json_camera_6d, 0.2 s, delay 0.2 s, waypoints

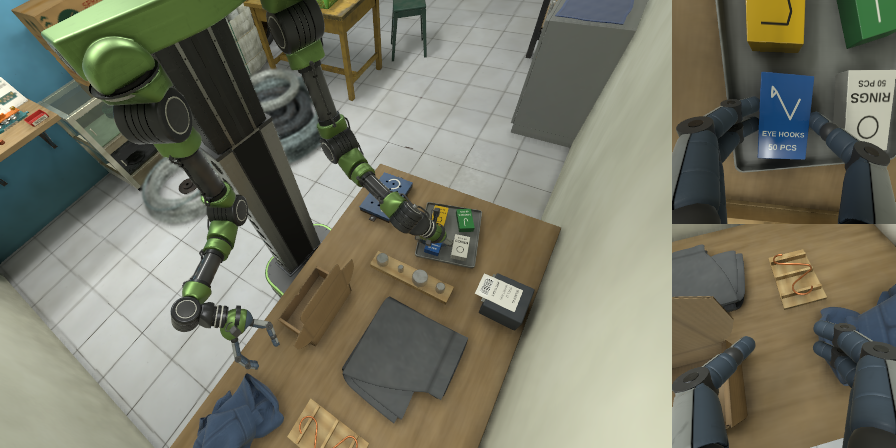R -200 359 921, 64 75 16, -70 65 -30, 60, tips 0 -39 145, 12 38 146, -12 38 146. L 347 61 1163, 34 28 90, 88 26 -41, 47, tips 0 33 146, 12 -31 147, -12 -31 147. Base. Camera 1873, -16 -55 -82
{"right": {"position": [-0.200, 0.359, 0.921], "rotation": [0.325, -0.082, -0.942, -0.695, 0.655, -0.297], "gripper": 0.060, "thumb": [0.000, -0.039, 0.145], "index": [0.012, 0.038, 0.146], "middle": [-0.012, 0.038, 0.146]}, "left": {"position": [0.347, 0.061, 1.163], "rotation": [0.346, -0.925, 0.159, 0.876, 0.258, -0.408], "gripper": 0.047, "thumb": [0.000, 0.033, 0.146], "index": [0.012, -0.031, 0.147], "middle": [-0.012, -0.031, 0.147]}, "base": [0.000, 0.000, 0.000]}

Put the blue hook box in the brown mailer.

{"right": {"position": [-0.201, 0.358, 0.921], "rotation": [0.323, -0.084, -0.943, -0.701, 0.648, -0.298], "gripper": 0.059, "thumb": [0.000, -0.039, 0.145], "index": [0.012, 0.038, 0.146], "middle": [-0.012, 0.038, 0.146]}, "left": {"position": [0.334, 0.045, 1.139], "rotation": [0.347, -0.924, 0.159, 0.876, 0.258, -0.407], "gripper": 0.031, "thumb": [0.000, 0.022, 0.143], "index": [0.012, -0.023, 0.145], "middle": [-0.012, -0.023, 0.145]}, "base": [0.001, 0.000, 0.000]}
